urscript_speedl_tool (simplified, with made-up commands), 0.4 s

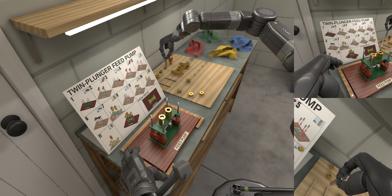R 68 431 828, -7 100 5, -80 -8 59, 1, tips 16 37 124, 24 50 125, 6 57 126, -10 42 56, -22 42 51. L -27 458 242, 29 79 54, 73 18 -66, 96, tips 15 12 123, 21 -106 124, 4 -106 125, -13 -107 122, -28 -104 102. Base. Camera 610, -5 65 75, 100 8 0

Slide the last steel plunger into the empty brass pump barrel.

right: speedl(in_tool([0.196, -0.121, -0.058, 0.00, 0.00, 0.00]), a=5)
right: rq_move(254)
right: set_thumb([0.000, 0.000, 0.000])
right: set_index([0.000, 0.000, 0.000])
right: set_middle([0.001, -0.003, -0.003])
right: set_ring([0.000, 0.000, 0.000])
right: set_little([0.000, 0.000, 0.000])
left: speedl(in_tool([-0.001, 0.000, 0.000, 0.00, 0.00, 0.00]), a=5)
left: rq_move(0)
left: set_thumb([0.000, 0.000, 0.000])
left: set_index([0.000, 0.000, 0.000])
left: set_middle([0.000, 0.000, 0.000])
left: set_ring([0.000, 0.000, 0.000])
left: set_little([0.000, 0.000, 0.000])
set_base([0.000, 0.000, 0.000])
